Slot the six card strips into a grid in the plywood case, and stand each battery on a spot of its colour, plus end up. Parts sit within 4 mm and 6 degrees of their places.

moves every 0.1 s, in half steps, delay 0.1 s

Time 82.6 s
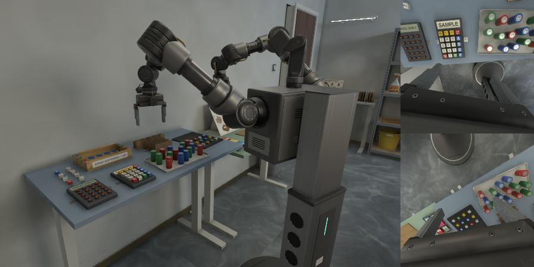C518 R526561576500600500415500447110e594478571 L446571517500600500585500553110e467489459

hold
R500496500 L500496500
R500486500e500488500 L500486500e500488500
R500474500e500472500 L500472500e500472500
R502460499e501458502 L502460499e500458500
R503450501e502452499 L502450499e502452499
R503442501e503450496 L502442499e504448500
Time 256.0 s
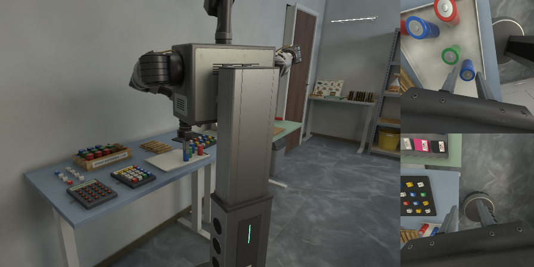C518 R571585617499600500592500460042e627496607 L482623563500600500533500406032e428527555

hold
L500486500
L500464500
L497434501e490440505
L496408501e494408506
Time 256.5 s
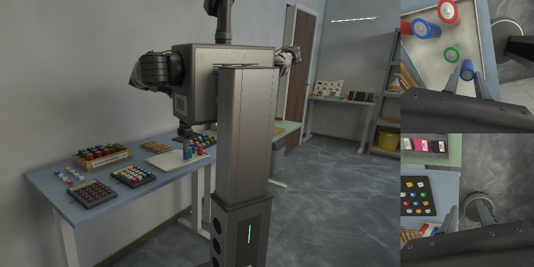C518 R571585617499600500592500460042e627496607 L481617563500600500533500406032e428522555

Re500496500 L479398502e482388498
L454406506500502500500e459402483
L421430511498504499500e429428465
L398454516498506499500e412452453
L383478518500508500500e408472446
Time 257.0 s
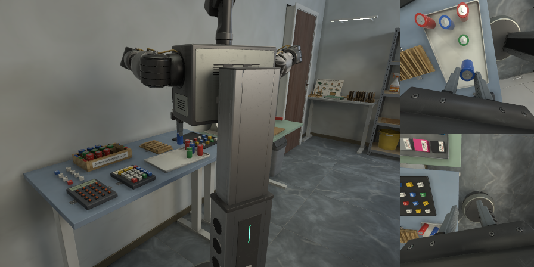C518 R571585617499600500592501460042e627495607 L468597565500600500531500405032e416501550

L379492518500508500500e411486443
L381498519500508500500e416488440
L383498519500508500500
L381500519500510500500
L381498519502510501500
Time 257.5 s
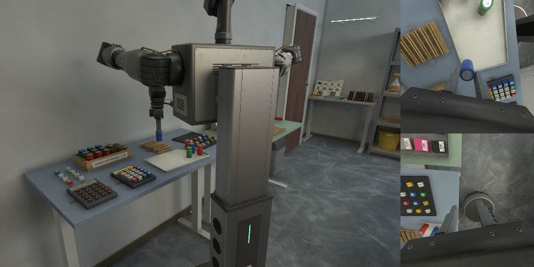C518 R571585617499600500592500460042e627495607 L439596569501600500524499403032e397498535

L379498518501508503500
L381498519501508503500
L381500519499508502500
L383500519500510500500
L383498519500510500500
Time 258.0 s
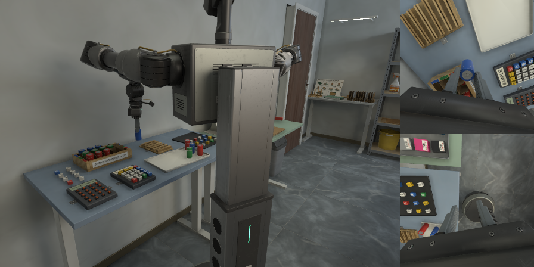C518 R571585617499600500592500460042e627495607 L410596573500600500517500401032e387498524

L379498518502510501500
L381498519502508501500
L379500518501508503500
L383506519499508502500
L389512519499506502500
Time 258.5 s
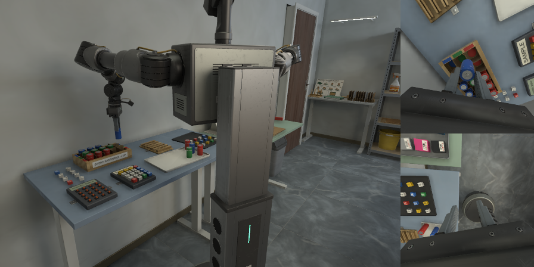C518 R571585617499600500592500460042e627495607 L380596577500600500509500400032e385500522

L409522515e512540523
L438530510e510544520
L467528504e508536515
L489516503
hold
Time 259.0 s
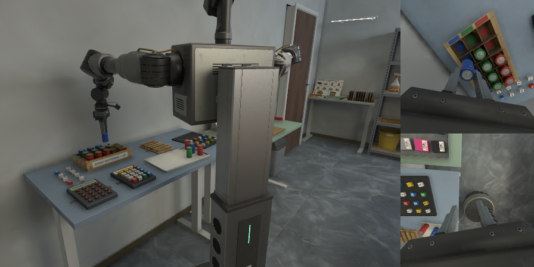C518 R571585617500600500592500460042e627495607 L365602579500600500508500400032e387508526

hold
L503498499
L501502498
L500522500
L500544500
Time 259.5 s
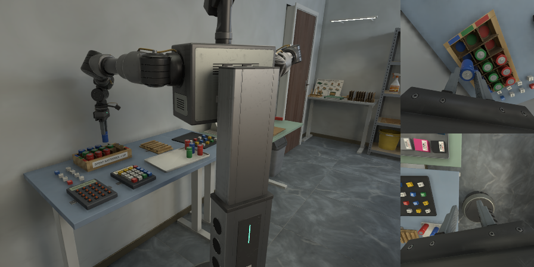C518 R571585617500600500592500460042e627495607 L366604579500600500508500400032e388509526

L500566500
L500572500
L500564500
L500546500
L500524500
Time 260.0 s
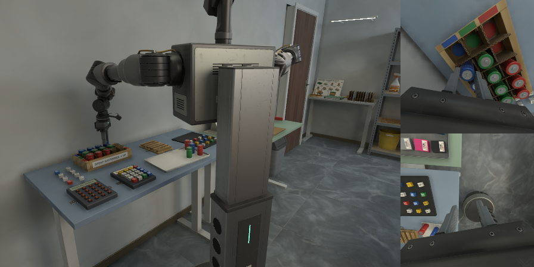C518 R571585617500600500592500460042e627495607 L366619579500600500508500400032e391521529

hold
hold
hold
hold
L501500498500502500510
hold
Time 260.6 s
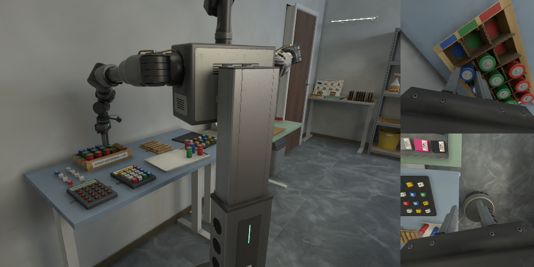C518 R571585617499600500592500460042e627495607 L366620579500600500508500400035e391521529

hold
hold
L500488500
L500466500
L513444500
L532436498
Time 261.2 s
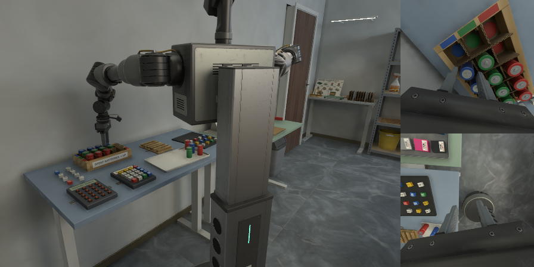C518 R571585617500600500592500460042e627495607 L366616579500600500507500400042e389517528

L563444495
L590460495
Re500498500 L611478495e491474489
L618492493e500486500
Re502506501 L619498494e508494509
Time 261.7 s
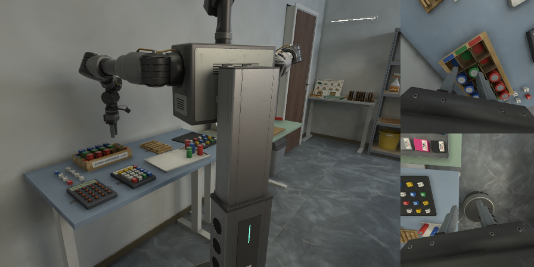C518 R571585617500600500592500460042e627495607 L385606578499600500507500400042e386509524

L619500494e513498519
L620500492
L618498493
L619500494
L618500493
